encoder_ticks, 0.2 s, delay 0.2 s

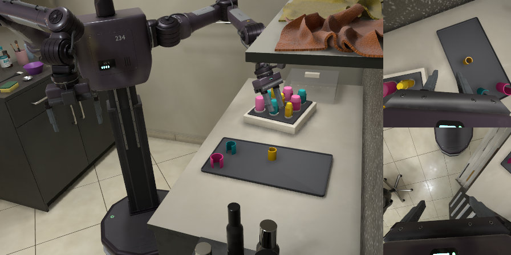R joints 135 17 -128 82 -75 45 146, 539 -133 328, 0 0 -100, 0 100 0, 110. L joints 71 113 -79 116 -58 -8 -63, 376 556 164, 40 18 -90, 40 -91 0, 45. Torso joints 768. Base. Camera 1476 4 780, -85 17 -49, 24 97 -9
3590,2242,586,2984,1192,2564,3711,110,2852,3335,1154,3365,1393,1954,1326,45,768,0,0,2048

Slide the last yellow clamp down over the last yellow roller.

3590,2243,587,2985,1192,2564,3712,110,2828,3122,1209,3295,1319,1819,1509,45,768,0,0,2048
